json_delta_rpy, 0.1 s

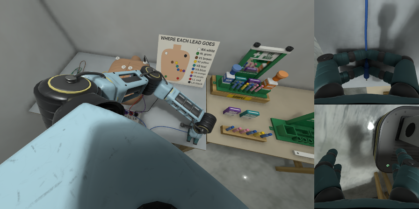R -52 -291 510, -5 0 -100, -5 100 0, 112, tips 19 -66 131, 19 66 131, -19 66 131, -19 -66 131. L 347 -21 770, 0 1 -100, 92 38 0, 0, tips 19 5 107, 19 -6 107, -19 -11 106, -19 11 106. Base. Head 40 62. Camera 99 41 1439, 36 30 -88, 64 -77 0

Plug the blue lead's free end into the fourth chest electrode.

{"left": {"position": {"x": 0.2, "y": -0.1, "z": 9.9}, "rotation": {"roll": -0.2, "pitch": -0.2, "yaw": 0.5}}}
